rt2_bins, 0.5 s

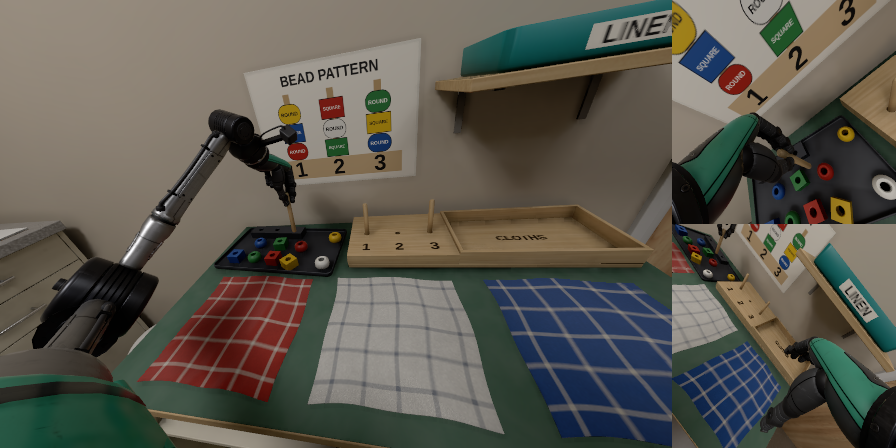R 515 -189 265, 9 0 -100, 74 67 7, 96, tips 15 -12 123, 21 106 124, 4 106 125, -13 107 122, -28 104 102. L 585 463 157, -1 0 -100, -96 -30 1, 4, tips 15 -37 124, 23 -55 125, 6 -57 125, -10 -41 58, -22 -41 53. Base. Head 32 17. Camera 201 49 380, 71 50 -50, 50 -85 -14

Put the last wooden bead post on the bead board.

0 128 128 128 128 128 128 0 128 128 128 128 128 128 128 128 128 128 128 128 128 128 128 125 76 129 129 128 95 255 128 133 129 129 126 129 128 126 129 128 128 130 129 129 131 128 128 128 128 128
